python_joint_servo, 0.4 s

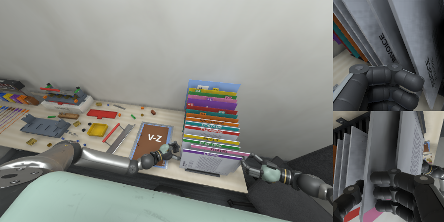R joints 14 93 -72 106 6 41 -45, 367 -342 177, 37 81 -45, -91 42 1, 12, tips 0 -42 145, 23 -13 126, 0 -13 127, -23 -13 127. L joints 32 41 -103 104 36 -11 108, 430 -19 99, 64 -71 -31, -77 -55 -33, 55, tips 0 95 133, 23 22 98, 0 22 98, -23 22 98. Torso joints 855. Base. Head 10 50. Camera 129 12 798, 63 11 -77, 17 -98 0
right.servo_j([0.243, 1.617, -1.251, 1.851, 0.110, 0.713, -0.791])
right.gripper.move(0.012)
right.move_thumb(0.000, -0.042, 0.145)
right.move_index(0.023, -0.013, 0.126)
right.move_middle(0.000, -0.013, 0.127)
right.move_ring(-0.023, -0.013, 0.127)
left.servo_j([0.551, 0.714, -1.801, 1.818, 0.632, -0.191, 1.891])
left.gripper.move(0.055)
left.move_thumb(0.000, 0.095, 0.133)
left.move_index(0.023, 0.022, 0.098)
left.move_middle(0.000, 0.022, 0.098)
left.move_ring(-0.023, 0.022, 0.098)
torso.move(0.855)
base.move(0.000, 0.000, 0.000)
head.move(0.176, 0.872)

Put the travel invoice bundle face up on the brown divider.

right.servo_j([0.243, 1.617, -1.249, 1.863, 0.107, 0.701, -0.792])
right.gripper.move(0.013)
right.move_thumb(0.000, -0.043, 0.145)
right.move_index(0.023, -0.013, 0.127)
right.move_middle(0.000, -0.013, 0.126)
left.servo_j([0.558, 0.694, -1.816, 1.818, 0.655, -0.215, 1.884])
left.move_thumb(0.000, 0.094, 0.133)
